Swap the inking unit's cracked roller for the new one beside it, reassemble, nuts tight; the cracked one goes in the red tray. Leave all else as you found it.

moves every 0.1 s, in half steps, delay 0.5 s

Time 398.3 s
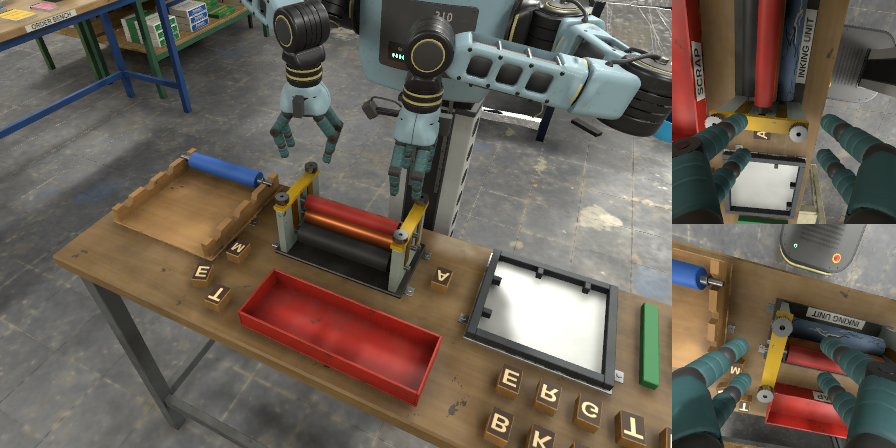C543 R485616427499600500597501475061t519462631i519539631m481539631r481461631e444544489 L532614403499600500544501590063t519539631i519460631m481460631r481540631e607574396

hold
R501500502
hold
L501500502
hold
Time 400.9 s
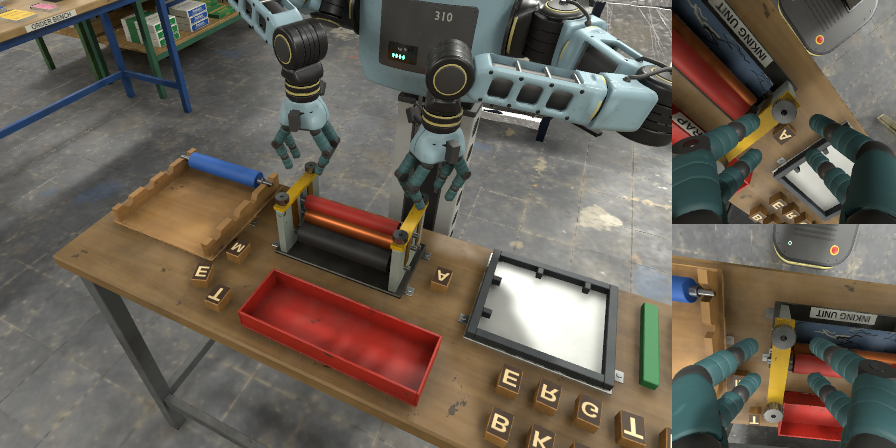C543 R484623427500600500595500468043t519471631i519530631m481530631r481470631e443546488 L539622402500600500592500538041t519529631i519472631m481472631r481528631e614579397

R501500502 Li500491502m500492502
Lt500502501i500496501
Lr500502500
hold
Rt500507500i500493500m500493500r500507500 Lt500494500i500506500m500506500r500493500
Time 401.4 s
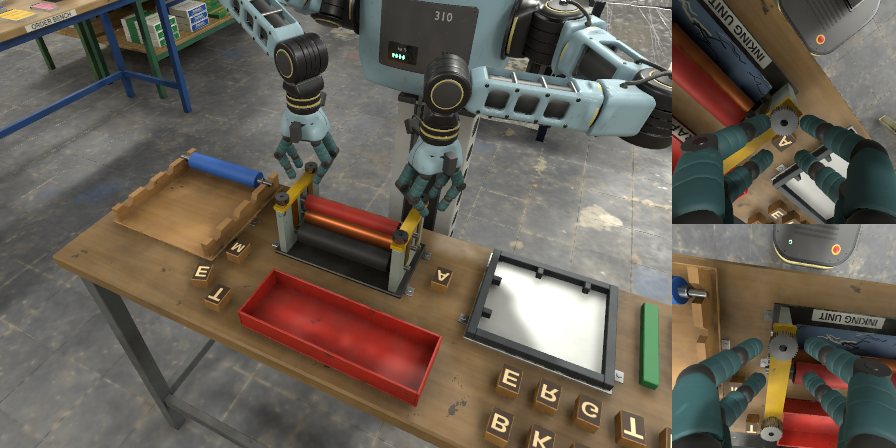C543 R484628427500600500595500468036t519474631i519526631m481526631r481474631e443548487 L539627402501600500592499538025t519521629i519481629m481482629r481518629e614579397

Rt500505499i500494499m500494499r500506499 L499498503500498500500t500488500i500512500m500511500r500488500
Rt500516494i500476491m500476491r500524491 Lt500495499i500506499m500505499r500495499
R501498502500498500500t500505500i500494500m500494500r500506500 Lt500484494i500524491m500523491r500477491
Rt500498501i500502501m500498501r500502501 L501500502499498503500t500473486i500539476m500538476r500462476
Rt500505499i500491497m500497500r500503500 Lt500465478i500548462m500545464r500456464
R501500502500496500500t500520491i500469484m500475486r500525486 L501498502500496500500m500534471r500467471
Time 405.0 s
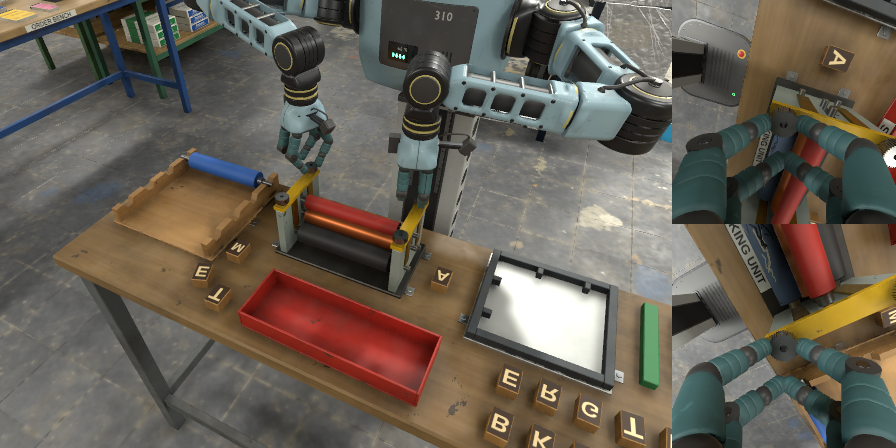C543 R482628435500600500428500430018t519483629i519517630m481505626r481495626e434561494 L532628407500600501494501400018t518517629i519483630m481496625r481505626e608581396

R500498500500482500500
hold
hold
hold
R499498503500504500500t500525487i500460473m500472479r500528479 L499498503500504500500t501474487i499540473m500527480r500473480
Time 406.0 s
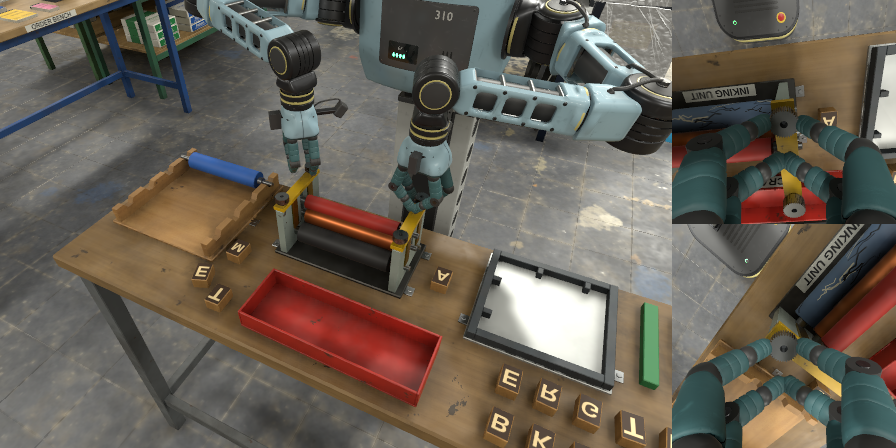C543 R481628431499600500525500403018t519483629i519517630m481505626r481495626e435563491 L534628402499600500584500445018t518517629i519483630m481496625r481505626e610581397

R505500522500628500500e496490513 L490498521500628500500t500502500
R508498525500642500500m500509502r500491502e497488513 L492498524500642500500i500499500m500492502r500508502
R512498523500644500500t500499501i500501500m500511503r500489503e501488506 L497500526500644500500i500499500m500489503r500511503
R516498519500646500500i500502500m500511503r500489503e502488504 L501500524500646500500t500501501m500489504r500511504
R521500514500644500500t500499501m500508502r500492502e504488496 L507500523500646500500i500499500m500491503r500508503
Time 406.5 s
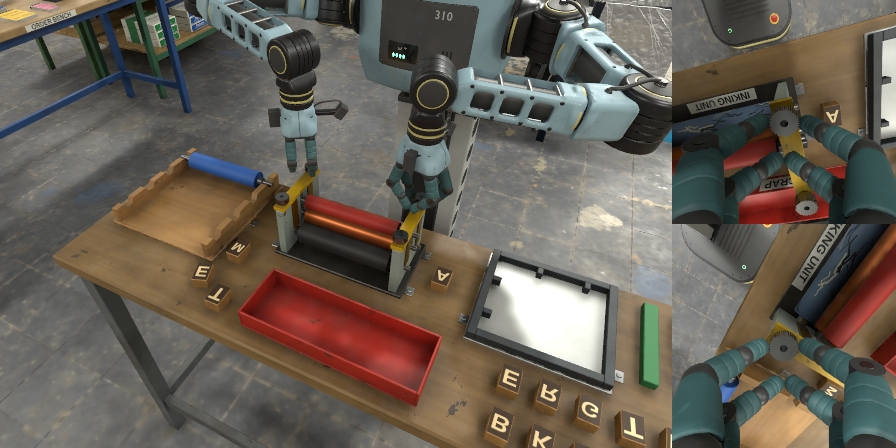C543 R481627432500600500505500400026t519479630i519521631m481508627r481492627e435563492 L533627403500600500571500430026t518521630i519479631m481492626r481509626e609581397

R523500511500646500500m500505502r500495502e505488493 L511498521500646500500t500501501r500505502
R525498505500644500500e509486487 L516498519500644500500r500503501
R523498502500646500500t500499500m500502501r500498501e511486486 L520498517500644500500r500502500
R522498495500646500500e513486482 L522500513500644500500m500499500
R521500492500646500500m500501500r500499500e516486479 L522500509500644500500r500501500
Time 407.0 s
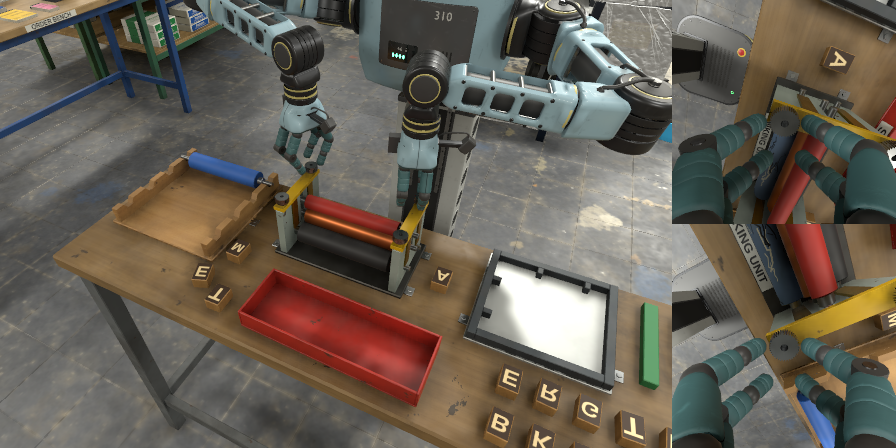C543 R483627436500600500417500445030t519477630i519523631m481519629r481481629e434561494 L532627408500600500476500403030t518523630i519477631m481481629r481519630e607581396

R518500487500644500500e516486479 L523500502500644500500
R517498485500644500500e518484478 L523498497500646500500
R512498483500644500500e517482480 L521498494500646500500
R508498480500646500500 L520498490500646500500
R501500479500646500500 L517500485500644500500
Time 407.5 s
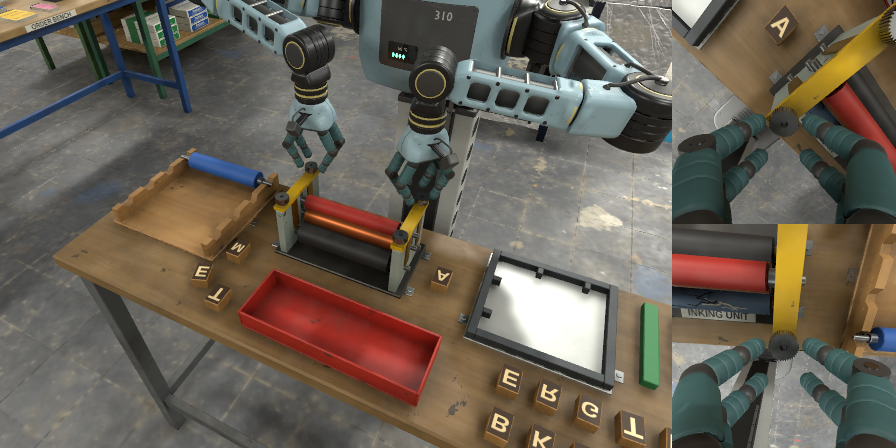C543 R487627436500600500412500547032t519476631i519524631m481523631r481477631e436558492 L536627411500600500403500475031t518524631i519476631m481477631r481523631e610581397

R496500479500646500500 L513500482500644500500
R492498479500644500500 L508500480500644500500
R487498482501644502500e512484492 L504498480500646500500
R484498486501644502500e510480497 L499498480500646500500
R482498491498646501500e510478502 L495498480500646500500
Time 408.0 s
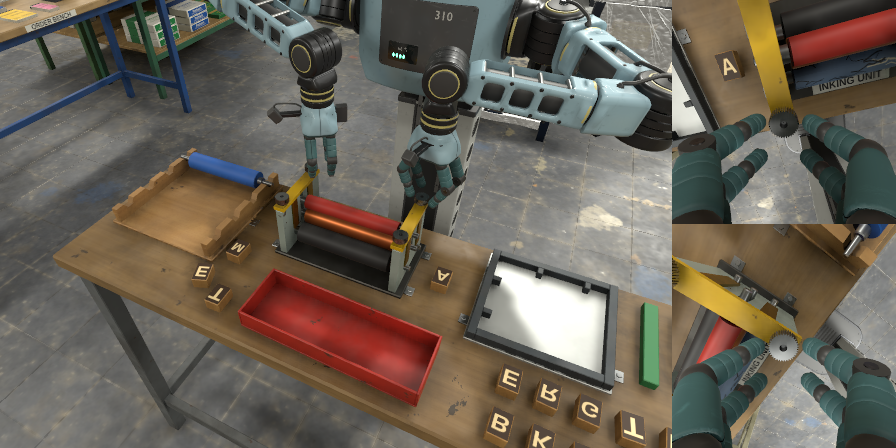C543 R490627432500600500498500600033t519476631i519524631m481524631r481476631e440554487 L540627410500600500432500573031t518524631i519476631m481477631r481524631e615580397

R480500496498646501500 L489500483500644500500
R478500500500638500500 L486500485500636500500
R485500501500596500500 L488498490500598500500
R492498502500550500500
hold
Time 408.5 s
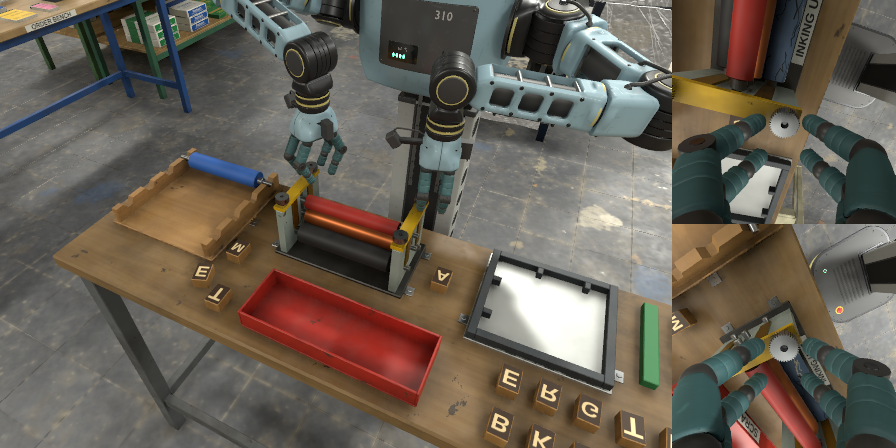C543 R488627428500600500587500549033t519476631i519524631m481524631r481476631e442551485 L541627405500600500531500595031t518524631i519476631m481477631r481524631e617581398

R501498502500504500500
hold
hold
R501500502500498500500t500505500i500495500m500494500r500506500 Lt500495500i500505500m500505500r500495500
Rt500502500i500498500m500498500r500502500 L501500502500498500500i500510500m500509500
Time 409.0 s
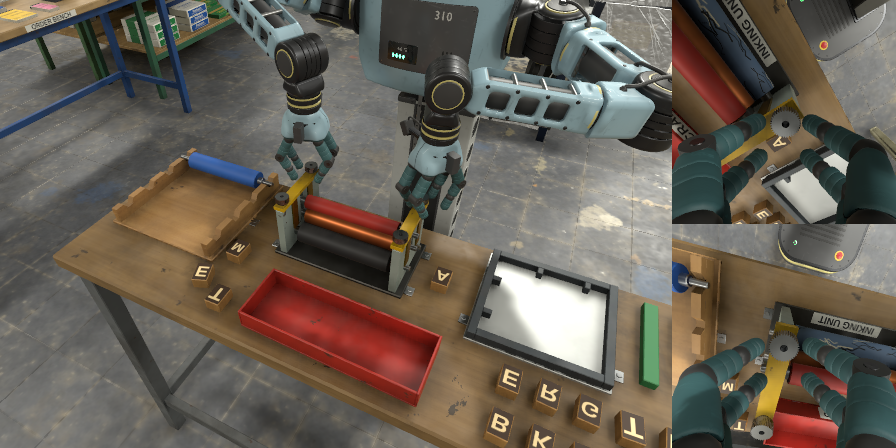C543 R484627427500600500597500477033t519476631i519524631m481524631r481476631e443548487 L539627402500600500587500549031t518524631i519476631m481477631r481524631e615581397

R501500502500496500500t500506498i500490497m500490497r500510497 Lt500495500i500504500m500506500
R501498502500496500500t500504500i500496500m500495500r500505500 L502500504500496500500t501500500i500505500m500504500r500495500
R501498502500494500500i500497501 L502500504500494500500i500499500m500503500r500496500
R504498503500486500500t500498501i500503501m500498501r500502501 L504500503498484501500r500496501
R511500504500446500500t500502499i500496499m500498499r500502499 L508498507498446501500t500492498i500509497m500507498r500493498e505496502
R517500503500402500500t500508497i500486495m500489495r500511495 L512498514500404500500t500486495i500519492m500515493r500485493e510494502
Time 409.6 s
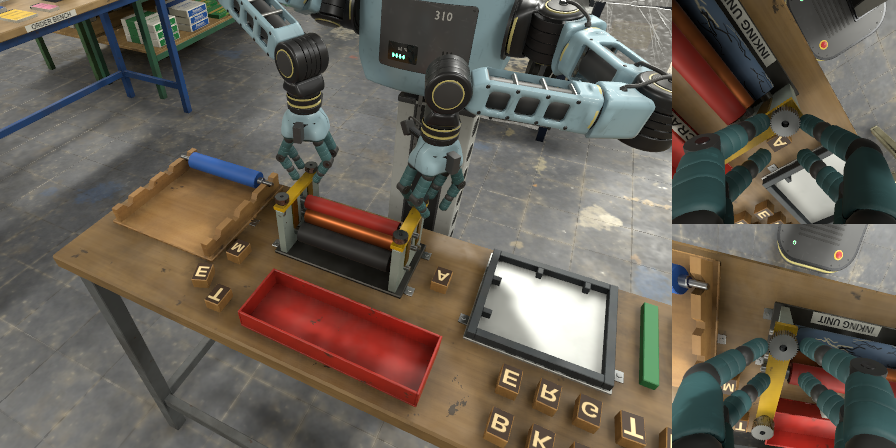C543 R484627427500600500597500477027t519479631i519521631m481521631r481479631e443548487 L539627402500600500587500549023t518520631i519481631m481482631r481520631e615581397

R521500505500370500500t500515495i500477491m500480491r500520491 L513498521500372500500t500482493i500526489m500521490r500480489e510496502
R521498510500358500500t500516494i500476490m500480491r500520491 L511498521500358500500i500525489m500516492e507496501
R519498515499356498500t500516494 L505498524500354500500i500526489r500488494
R516498519499356498500e494514501 L501498524500354500500
R513498521499356498500 L496498524500354500500
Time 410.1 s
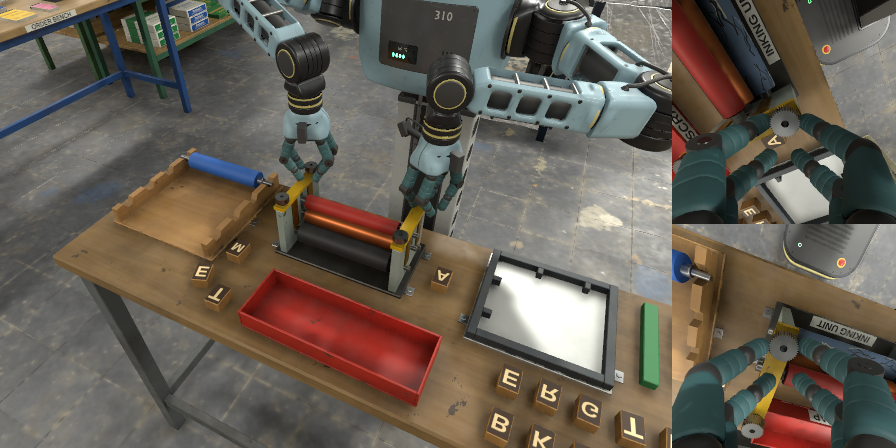C543 R485627427500600500600500495023t519480631i519519631m481515630r481485630e442549487 L540627403500600500577500564022t519519631i519481631m481488630r481513630e615581398

R510498524500354500500 L492498524500354500500
R504498525500354500500 L487498522500354500500
R499498525500354500500 L482498518500354500500
R495498525500356500500e486514516 L480498514500354500500
R491498522500354500500e485512519 L478498509500354500500
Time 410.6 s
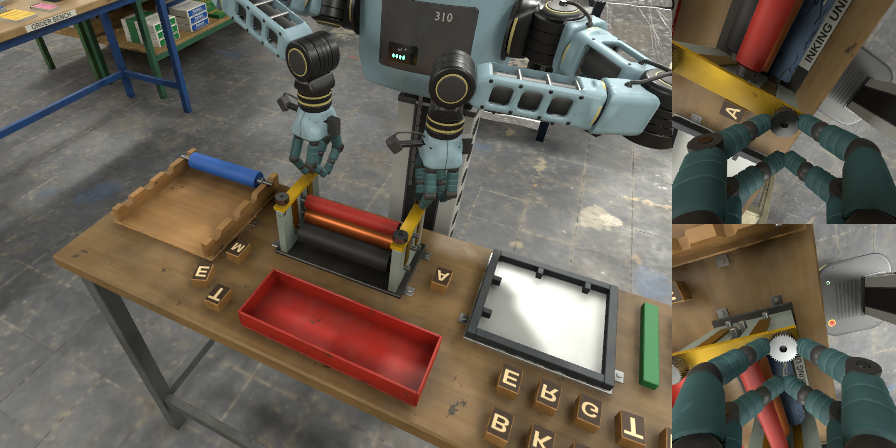C543 R489627429500600500555500583020t519482630i519518631m481506627r481494627e441552486 L541627407500600500484500599019t519518630i519482631m481495627r481506627e617580398

R486498521500354500500e487512518 L478498505498356501500
R483498515500354500500e485516519 L478498500498356501500
R481498512500356500500e487516518 L479498495498356501500
R479500508500356500500e489516514 L479498490500354500500
R479498502500354500500e489514514 L484498486500354500500
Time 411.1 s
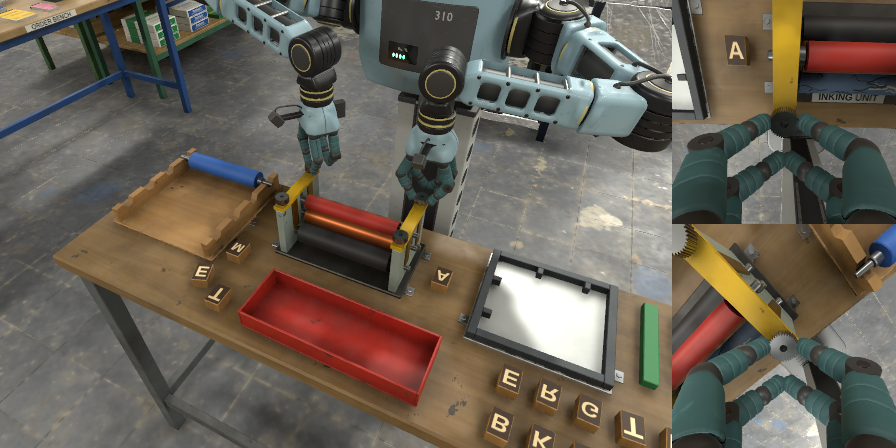C543 R489627434500600500453500588020t519482630i519518631m481506627r481494627e438556488 L538627411501600500406500533020t519518630i519482631m481495627r481506627e613580397

R479498497500354500500e490514512 L487498482500354500500
R480498492500354500500e494514505 L492498479498354501500
R483498488500354500500e495512503 L496498479498354501500
R486498485500354500500e500508496 L503498479498356501500
R489498483500354500500 L507498479500356500500
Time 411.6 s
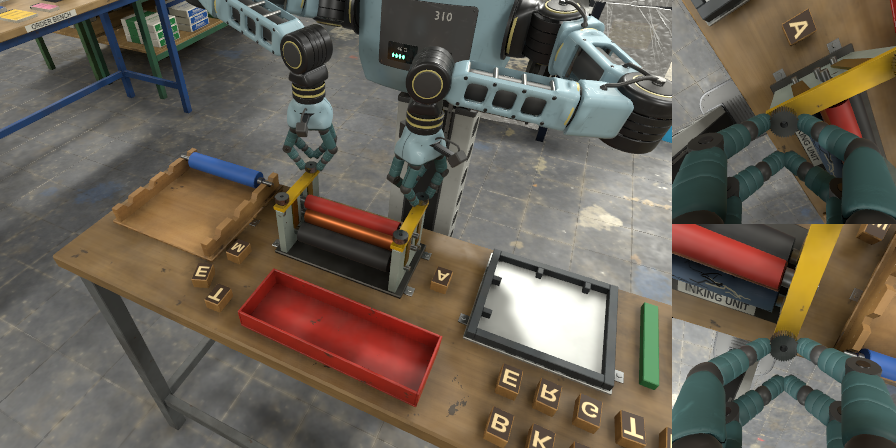C543 R485627437500600500400500501020t519482630i519518631m481506627r481494627e436559492 L534627410500600500426501433020t519518630i519482631m481495627r481506627e609581397

R495498480500354500500 L511498481500356500500
R499498480500362500500 L514498484500362500500
R500500487500402500500 L511498490500402500500
R502498495500448500500 L507498496499448498500
hold
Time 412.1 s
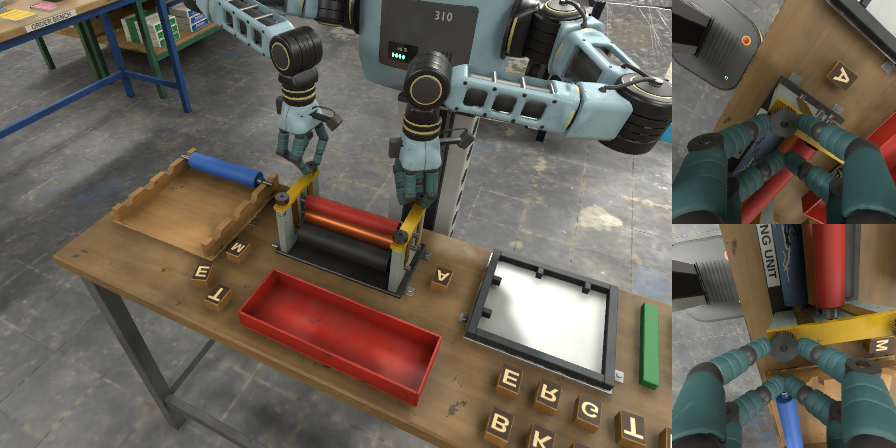C543 R481627434500600500452500412020t519482630i519518631m481506627r481494627e434561494 L532627405500600500523500403019t519518630i519482631m481495627r481506627e608581396

hold
Ri501476489 L501498502500500500500
Rt499511497i501481493m500491496r500509496 Lt500488496i500520492m500509496r500491496
R499500503500504500500t500504499i500494498m500497499r500503499 L499498503500504500500t500496499i500507498m500503499r500497499
R500500504500514500500t500499500i500501500m500501500r500499500 L499498503500514500500t500501500i500499500m500499500r500501500
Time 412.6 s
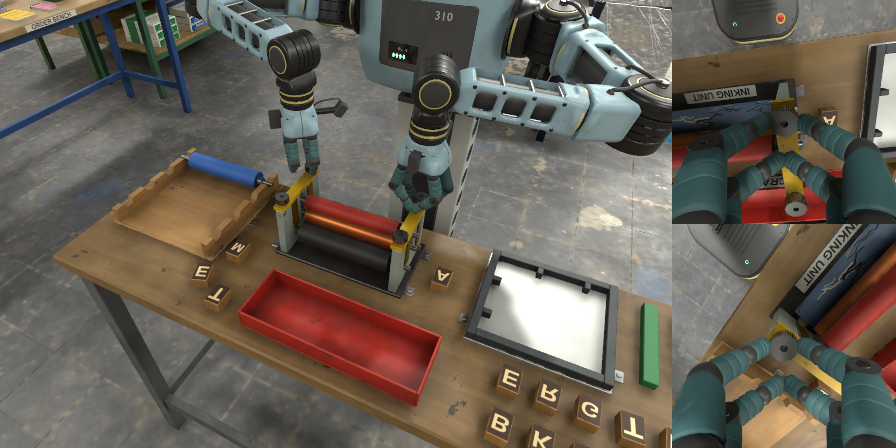C543 R481627431500600500524500403020t519482630i519518631m481506627r481494627e435564491 L534627402500600500583500445019t519518630i519482631m481495627r481506627e610582397

R499500512500554500500t500497500i500503500m500503500r500497500e500492504 L495498507500554500500t500503500i500497500m500497500r500503500
R500500518500598500500t500495500i500505500m500505500r500495500e498488510 L489500514500598500500t500505500i500495500m500495500r500505500
R503498523500630500500t500494500i500505500m500512502r500488502 L488500520500630500500t500507500i500495499m500488502r500511502
R507498523500642500500t500497500i500503500m500513503r500487503 L492500524500642500500t500503500m500487503r500512503
R513498522500644500500m500511503r500489503 L496498524500644500500i500498500m500488503r500511503
R516498519500646500500m500507502r500493502e503488501 L501498524500646500500t499499500m500492502r500507502e497494499
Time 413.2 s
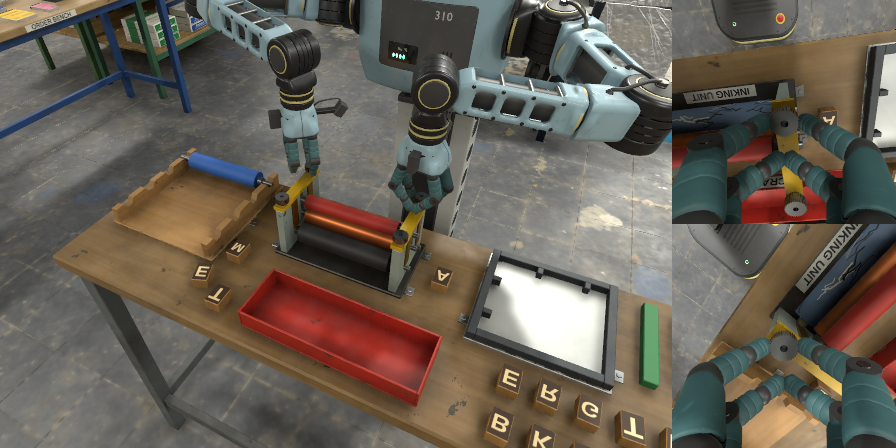C543 R481627431500600500523500403022t519481631i519519631m481507627r481493627e435564491 L534627402500600500582500443022t519519631i519481632m481494627r481507628e610582397

R521498514500646500500m500504501r500496501e505486497 L505498524500646500500r500504501e501492502
R521498512500646500500m500503501e506484495 L510498524500646500500i500501500r500503500
R523500506500646500500e510486488 L515500521500646500500r500502500
R525500501500646500500r500499500e512486483 L520500517500646500500
R523500497500646500500e514486479 L521500512501646502500
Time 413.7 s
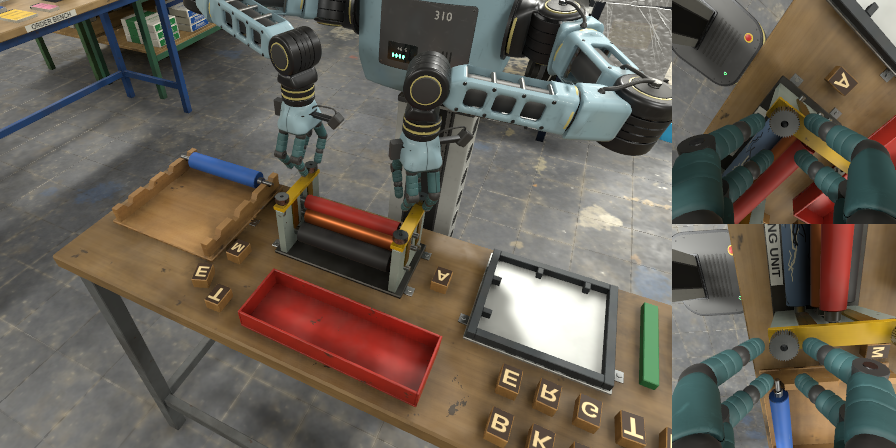C543 R481627435500600500441500420033t519476631i519524631m481519630r481481630e434562494 L532627406500600500510500401033t519525631i519476631m481481630r481519630e607581396

R523498493500646500500e514484479 L524498508500644500500m500499500
R519498488500646500500e516484479 L524498504500644500500
R516498483500646500500 L524498499500646500500
R511500481500646500500 L521500494500646500500
R508500480500646500500 L519500488500646500500
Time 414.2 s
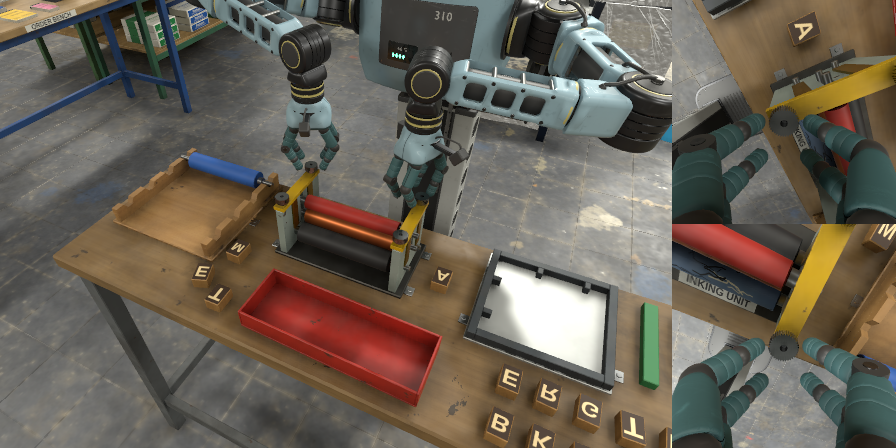C543 R486627436500600500401500514033t519476631i519524631m481524631r481477631e436558492 L534627410500600500417500444032t518524631i519476631m481477631r481524631e609580396

R501500479500646500500e518484482 L517500485500646500500
R496498479500646500500 L513498482500646500500
R493498481500646500500 L508498480500646500500
R489498483500646500500 L505498479500646500500
R484500486501646502500 L498500479500646500500
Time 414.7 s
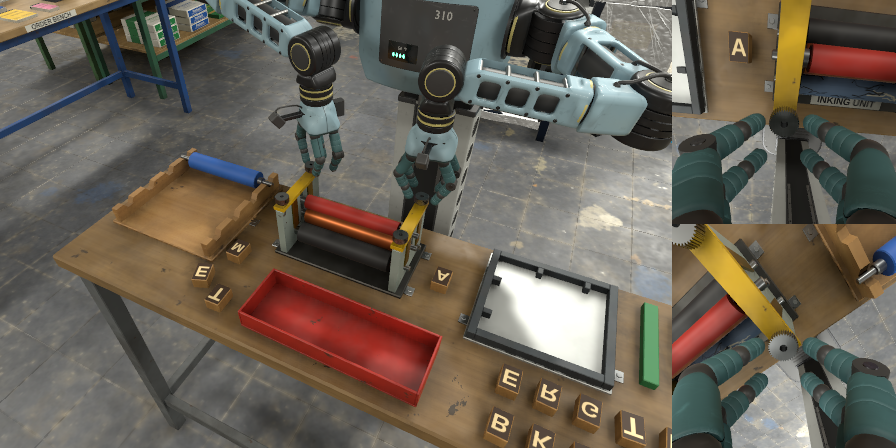C543 R490627433500600500466500594033t519476631i519524631m481524631r481476631e439555488 L539627410500600500411500546032t518524631i519476631m481476631r481524631e614580397

R479498490501646502500e509480500 L495500480500646500500
R478498496500646500500e507478505 L489500483500646500500
R479498499498638501500 L487498487500638500500
R485498501498598501500 L489498492500598500500
L494498496498552501500
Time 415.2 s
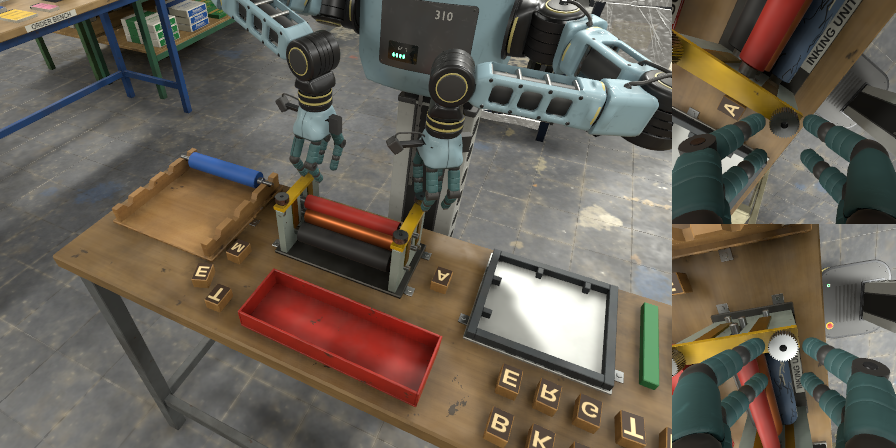C543 R489627429500600500567500575033t519476631i519524631m481524631r481476631e441552486 L541627406500600500499500600032t518524631i519476631m481476631r481524631e617580398

R497500504500516500500
hold
L501498502500500500500
hold
Rt500505501i500495500m500494500r500505501 Lt500495500i500505500m500505500r500495500
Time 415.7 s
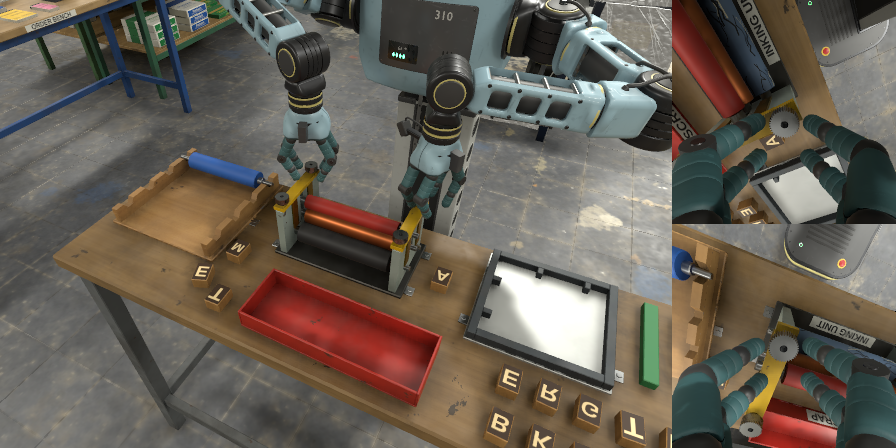C543 R485627427500600500599500483033t519476631i519524631m481524631r481476631e442548487 L539627402500600501584500555032t518524631i519476631m481476631r481524631e615580398

Rt500510501r500509501 L501500502t500490500m500510500r500490500
R503498501500498500500t500507500i500495500r500505500 L501500502500498500500t500493500i500505500r500494500
R503498501500496500500t500506500i500495500m500494500r500506500 L502500504500496500500t500501500i500505500m500504500r500496500
Rt500505498i500495498m500495498r500505498 Lt500498499i500502499
R503500501500494500500t500511496i500486495m500487495r500514495 L501500502500494500500t500492497i500510496m500507497r500491497
R503500501500486500500t500517492i500478490m500480490r500521490 L504500503500484500500t500485495i500518493m500517493r500483493
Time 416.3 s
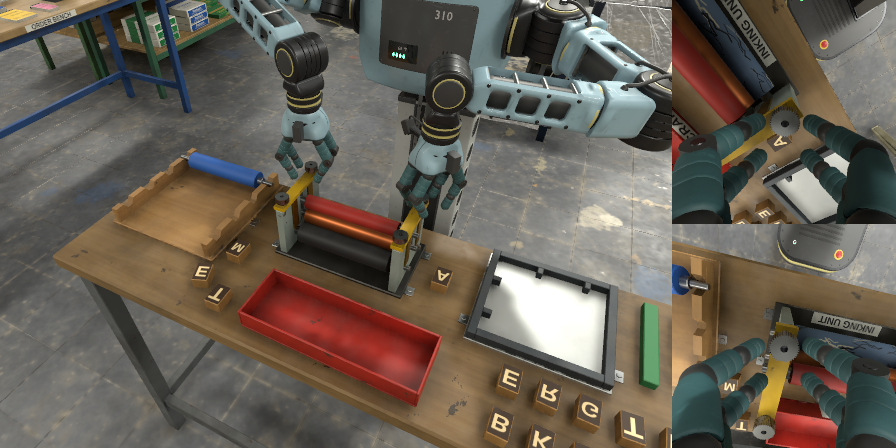C543 R484627427500600500597500476031t519477631i519523631m481523631r481477631e442548487 L539627402500600500588500548030t518523631i519477631m481477631r481523631e615580397

R510498502500446500500t500518492i500476489m500481490r500519490 L508498507500446500500t500482493i500524490m500522490r500478490
R517498503500402500500m500488494 L512498514500402500500i500523490m500516492r500484492e510496502
R523498506500370500500t499516493r500511494 L512498519500370500500i500523490e510496502
R525498510500358500500 L511498521500358500500e505496502
R521498516500356500500 L507498523500356500500e503498501
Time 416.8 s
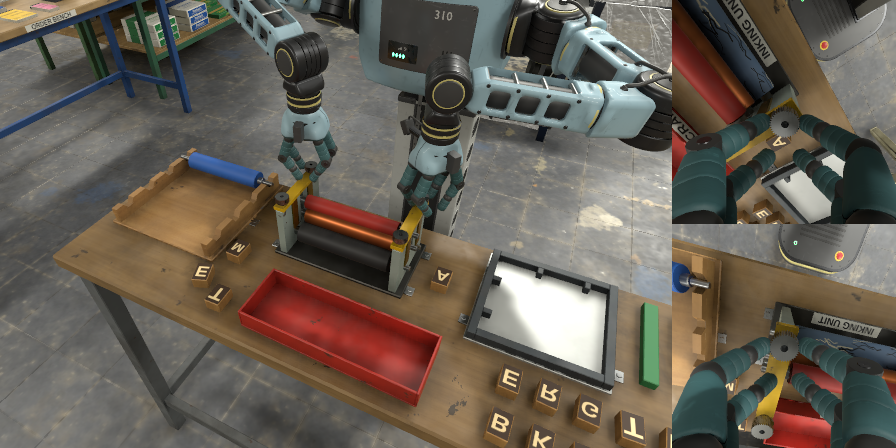C543 R484627427500600500598500479021t519482632i519519631m481513630r481488630e442548487 L539627402500600500587500550022t518519631i519481631m481485630r481515630e615580398

R518498518500356500500 L502498526500354500500
R515498521500354500500 L496498524500354500500
R510498524500354500500 L492498524500354500500
R505498527500354500500e488514513 L488498520500354500500
R500498527500356500500e488512515 L484498517500354500500
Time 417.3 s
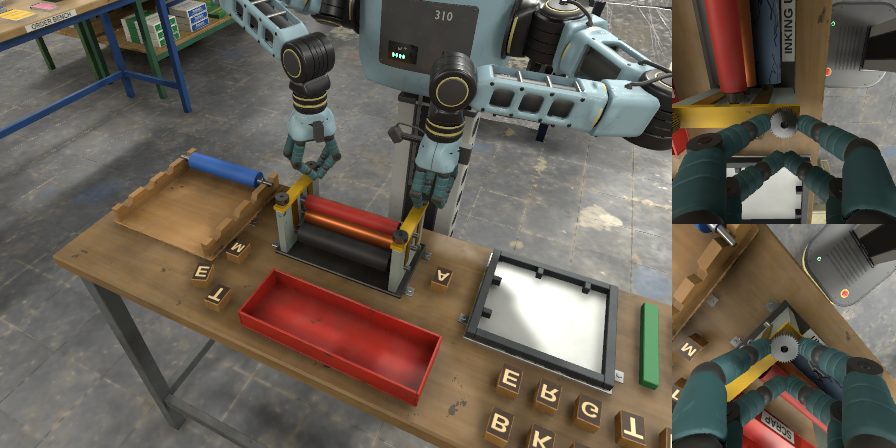C543 R487627428500600500590500544020t518483631i519518631m481506627r481495627e442551486 L541627405500600500537500593019t518518630i519482631m481495627r481506627e617580398

R495498525500356500500e487512518 L480498514500354500500
R490498525502354499500e483516520 L479498511499354498500
R486498521502354499500e485516519 L478498505499354498500
R482498518500354500500e485516519 L478498500500354500500
R479498513500356500500 L479498495498356501500
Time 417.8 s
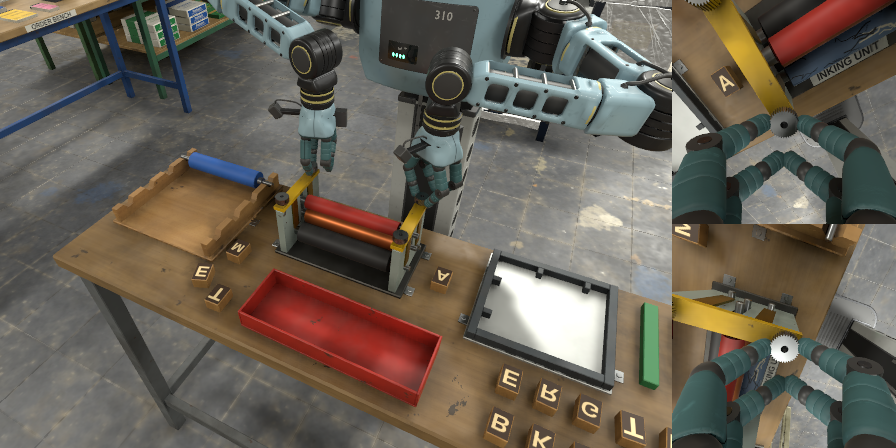C543 R490627432500600500504500600020t518483631i519518631m481506627r481495627e440554487 L540627409500600500436500577019t518518630i519482631m481495627r481506627e615580398

R478498509500356500500 L482498491498356501500
R477498503500356500500 L485498488500354500500t501484494i500524489
R477498498500354500500e492512511 L487498484500354500500
R479498493500354500500e496510506 L491498482500354500500e492496502
R481498489498354501500e498508501 L496498479500356500500e497494499
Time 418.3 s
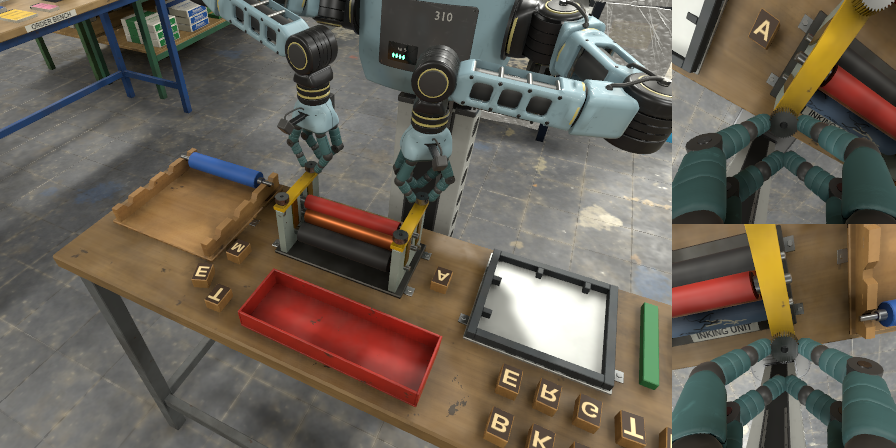C543 R488627436500600500414500551020t518483631i519518631m481506627r481495627e437557491 L536627411500600500402501480019t518517630i519482631m481495627r481506627e610581397

R486498485498354501500e500510496 L501498479500356500500
R488498481500356500500e502510490 L505498479500354500500
R495498480500356500500e505510484 L511498481499354498500
R496498479500362500500e505510484 L514498484499362498500
R500498487500402500500 L511498490500402500500
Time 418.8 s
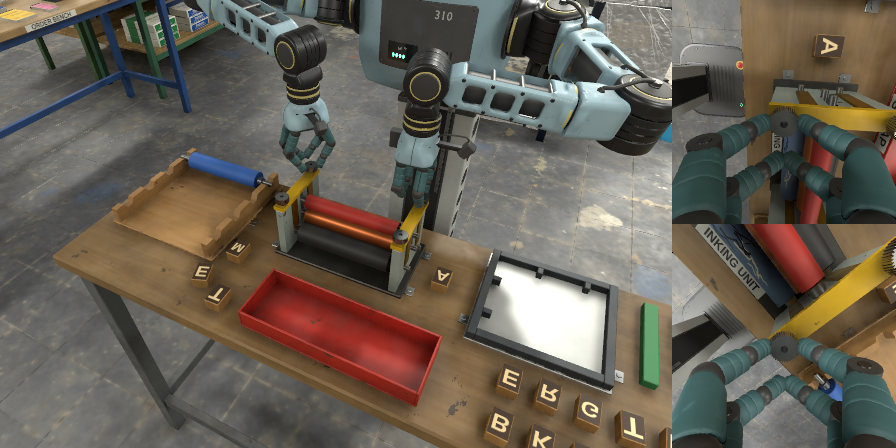C543 R483627436500600500414501449020t518483631i519518631m481506627r481495627e434561494 L532627408500600500471500404019t519518630i519482631m481495627r481506627e607581396

R501498493500448500500i499477489 L507498496500448500500
Ri499477489
Ri499477489 Lt500489497i500517493m500505498r500495498
Ri498477490 Lt500493498i500511496m500499500r500501500
Rt501512496i499482493m500492496r500508496 Lt500494498i500509497m500501500r500499500
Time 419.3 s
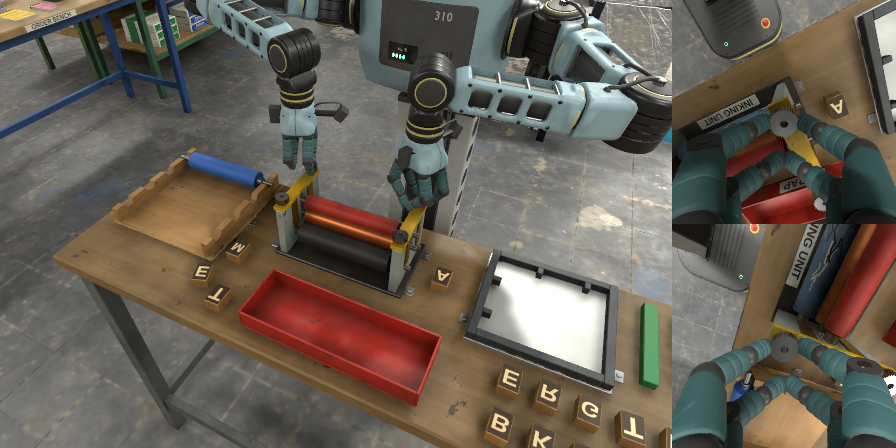C543 R481627432500600500502500400020t518483631i519518631m481506627r481495627e435563492 L533627403500600500569500428019t519518630i519482631m481495627r481506627e609581397

R501498502500504500500t500504499i500494498m500497499r500503499 L499498503500504500500t500497499i500503499m500501500r500499500
R500498504500514500500t500499500i500501500m500501500r500499500 L497498504500514500500t500501500i500499500m500500499r500500499
R501498511500554500500t500497500i500503500m500503500r500497500 L493498508500554500500t500503500i500497500m500498500r500502500
R500498518498598501500t500495500i500505500m500505500r500495500 L489500514498596501500t500504500i500495500m500496500r500504500
R503498523498630501500t500494500i500507500m500511502r500488502e496490513 L489500519498630501500t500506500i500494500m500488502r500512502
R505498524500642500500t500496500i500504500m500512503r500487503e496490513 L492500524500642500500t500503500i500497500m500487503r500513503
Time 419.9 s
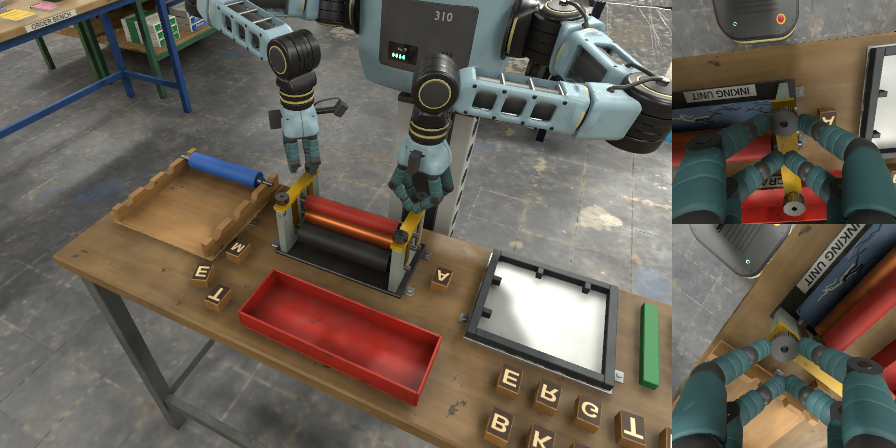C543 R481627431500600500525501403020t518483631i519518630m481506627r481495627e435563491 L534627402500600500584500445021t519518631i519481631m481493627r481507628e610581397

R512500523500646500500t500499500i500501500m500511503r500488503e499488507 L496498524500646500500m500488503r500511503
R516500519500646500500i500499500m500507502r500492502e503488501 L501498524500646500500r500507502
R521500514500646500500m500504501e504486498 L505498524500646500500m500496501r500504501
R523498511500646500500r500497501 L512500523500646500500
R523498506500646500500m500502501 L515500521500646500500m500498500
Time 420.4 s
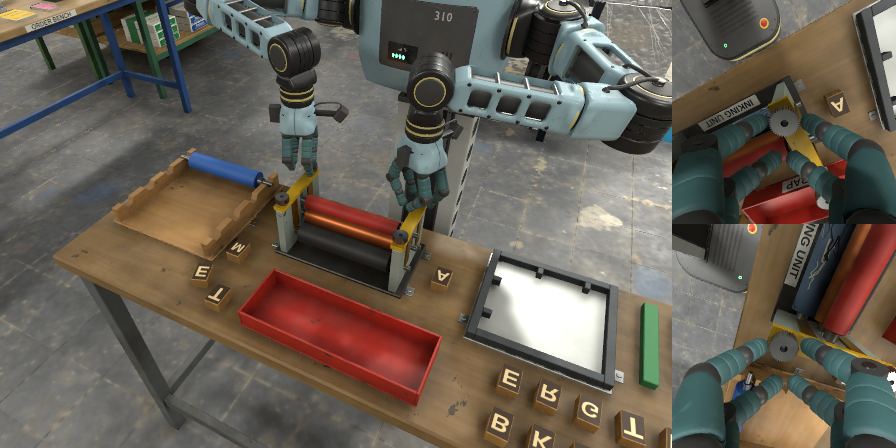C543 R481627433500600500479500402030t518477631i519523631m481512628r481489628e434563493 L533627404500600500551500414030t519523631i519477631m481489628r481511628e608581396

R525498501500646500500 L520500517500644500500r500501500
R523500497500646500500e513484482 L521498512500644500500
R523500493500646500500 L524498508500646500500
R519498488500646500500 L524498504500646500500
R517498485500646500500 L524500499500646500500
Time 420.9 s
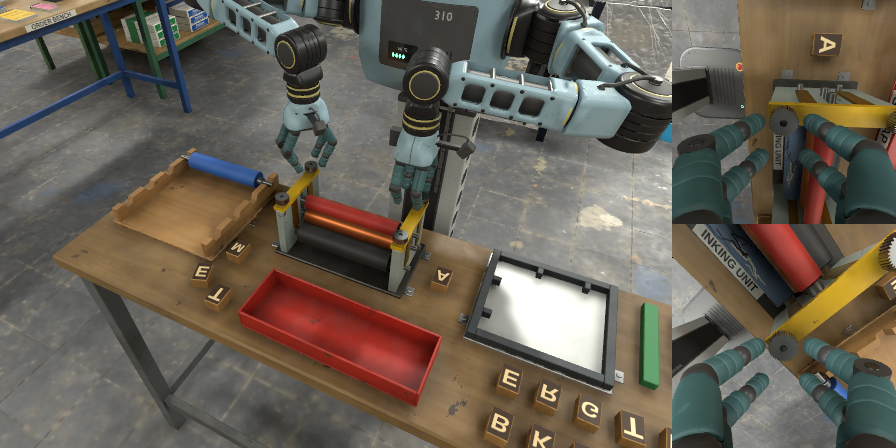C543 R484627436500600500404500471033t518476631i519525631m481523631r481477631e435560493 L533627409500600500448500415033t519524631i519475631m481477631r481523631e608580396

R511498481500646500500e517482480 L521500494500646500500
R507500479500646500500 L519500488500646500500
R501500479498646501500 L517498485500646500500e520490504
R496500479500646500500 L513498482500646500500
R491498482500646500500 L508498480500646500500
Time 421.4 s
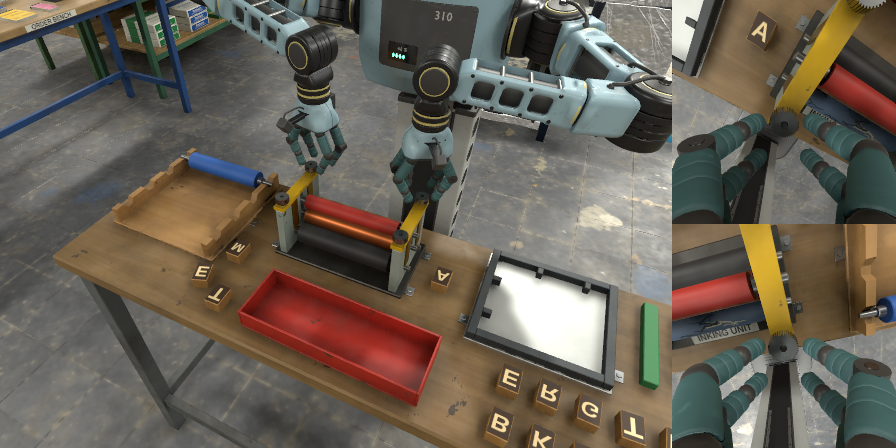C543 R489627435500600500429500571033t518476631i519524631m481524631r481476631e437557490 L537627411500600500400500505033t519524631i519475631m481476631r481524631e612581397

R489498483500646500500e512484492 L504500480500646500500
R484498486501646502500e510480497 L499500480500646500500
R481498489501646502500e509480500 L495500480500646500500
R479500495500646500500e506482504 L489500483500646500500
R479498499498638501500 L486498485500638500500
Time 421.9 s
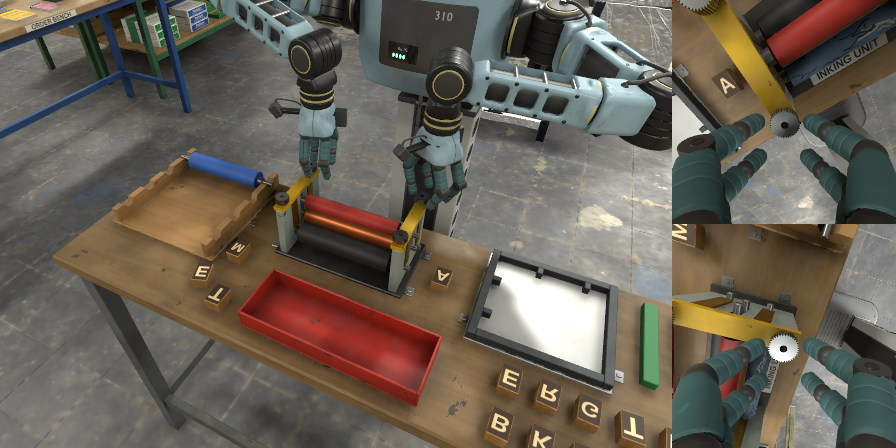C543 R490627431500600500529500596033t518476631i519524631m481524631r481476631e440553486 L541627408500600500457500590033t519524631i519475631m481476631r481524631e616580398

R483500502498598501500 L488498490500598500500
hold
R499500503500516500500
hold
hold
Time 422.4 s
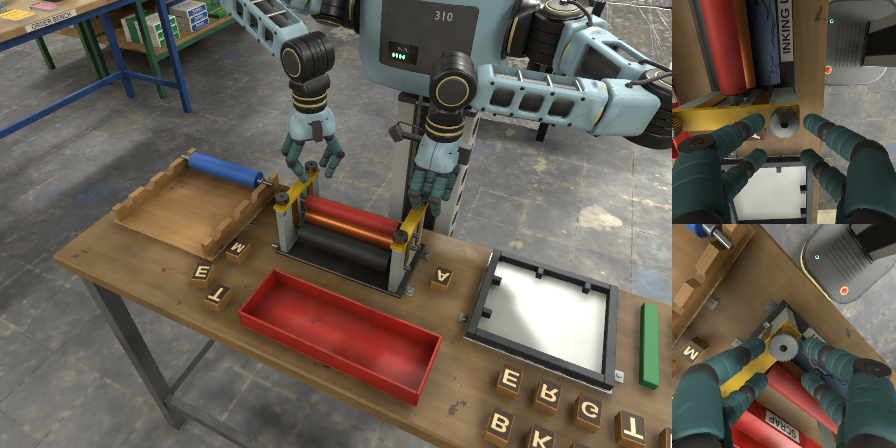C543 R486627427500600500598500519033t518476631i519524631m481524631r481476631e442550486 L540627404500600500559500581033t519524631i519475631m481476631r481524631e616580398

Rt500505500i500495501m500494500r500505500 Lt500494500i500506500m500505500r500495500
R501498502500498500500i500490501 Lt500490500i500511500m500510500
R501498502500496500500t500505500i500490500m500494500r500505500 L502500504498498501500t500495500i500505500m500507500r500495500
Ri500494500m500494500r500505500 L502500504498496501500t500501500i500505500m500505500r500495500
R501500502500494500500t500500499i500499499m500495500r500505500 L501500502500494500500i500500499m500503500r500495500
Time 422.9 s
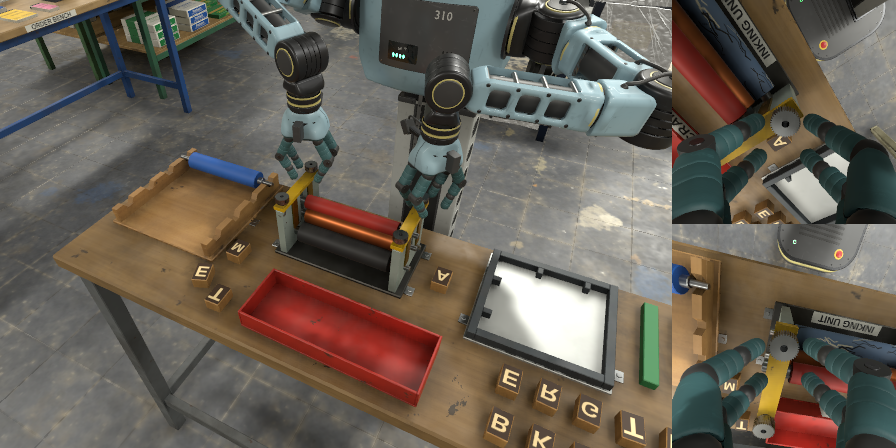C543 R484627427500600500597500476033t518476631i519524631m481524631r481476631e442548487 L539627402500600500587500549033t519524631i519475631m481476631r481524631e615580397

R501500502500484500500t500507498i500489496m500491497r500509497 L502500504500484500500t500498499i500503499m500501500r500499500
R508500503500446500500t500513495i500479491m500484492r500516493 L506498508500446500500t500490497i500511496m500509497r500492497
R515498504500402500500t500517493i500473487m500479489r500521489 L513498513500402500500t500485495i500521492m500517492r500484492
R521498507500370500500t500516494m500484492r500516492 L514498520500372500500t500482493i500526488m500521489r500479489
R521498512500358500500t500516494i500472487 L511498521500358500500m500515492r500485493
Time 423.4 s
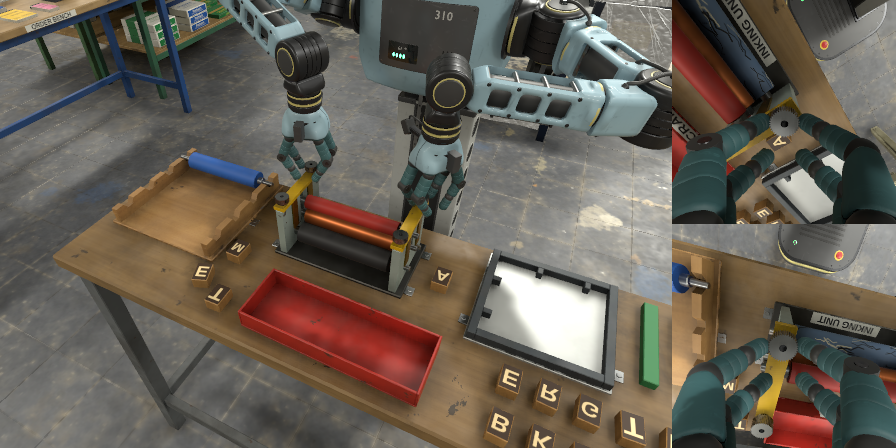C543 R484627427500600500598500478023t518480632i519519632m481518631r481482631e442548487 L539627402500600500587500549023t519520631i519481632m481483631r481518631e615580397

R521498514500356500500e496516496 L505498524500356500500
R518498518500356500500e494512501 L502498526500354500500t500484494
R513498522500356500500e493512504 L496498524500354500500
R508498525500354500500e490514507 L492498524500354500500
R504498525500354500500e486516512 L487498522500354500500e482494496
